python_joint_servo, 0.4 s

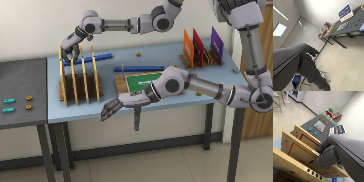R joints 26 2 67 5 -56 -6, 633 -277 163, 1 0 -100, 100 8 1, 6, tips 15 34 124, 21 55 125, 5 55 126, -11 40 66, -27 37 59. L joints -20 18 130 0 -50 0, 432 342 297, 41 23 -89, -91 21 -36, 96, tips 15 12 123, 26 -105 124, 5 -106 125, -16 -106 122, -40 -102 103. Torso joints 645. Base. Camera 445 1501 1264, -5 -81 -59, -100 8 -3
right.servo_j([0.457, 0.030, 1.176, 0.092, -0.982, -0.106])
right.gripper.move(0.006)
right.move_thumb(0.015, 0.034, 0.124)
right.move_index(0.021, 0.055, 0.125)
right.move_middle(0.005, 0.055, 0.126)
right.move_ring(-0.011, 0.040, 0.066)
right.move_little(-0.027, 0.037, 0.059)
left.servo_j([-0.352, 0.314, 2.269, 0.000, -0.868, -0.001])
left.gripper.move(0.096)
left.move_thumb(0.015, 0.012, 0.123)
left.move_index(0.026, -0.105, 0.124)
left.move_middle(0.005, -0.106, 0.125)
left.move_ring(-0.016, -0.106, 0.122)
left.move_little(-0.040, -0.102, 0.103)
torso.move(0.645)
base.move(0.000, 0.000, 0.000)

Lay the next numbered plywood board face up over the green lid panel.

right.servo_j([0.456, 0.032, 1.215, 0.092, -1.020, -0.103])
right.gripper.move(0.000)
right.move_thumb(0.019, 0.068, 0.108)
right.move_index(0.020, 0.037, 0.117)
right.move_middle(0.005, 0.039, 0.116)
right.move_ring(-0.011, 0.040, 0.061)
right.move_little(-0.027, 0.037, 0.056)
left.servo_j([-0.351, 0.313, 2.269, 0.000, -0.868, -0.003])
